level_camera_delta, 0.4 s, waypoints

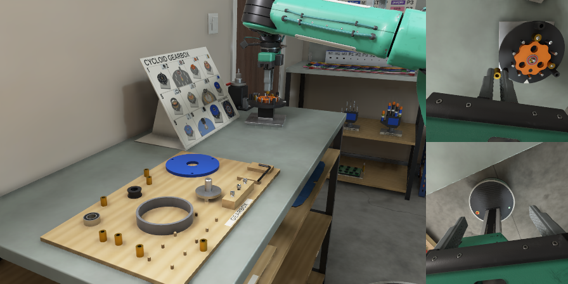R 499 25 1221, -1 100 -1, 62 1 78, 110. L 193 256 1298, 1 100 -1, 43 0 90, 12. Base. Camera 403, 0 33 94, 100 0 0

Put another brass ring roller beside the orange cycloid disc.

R500500500 L511514533500504501488 B500500500
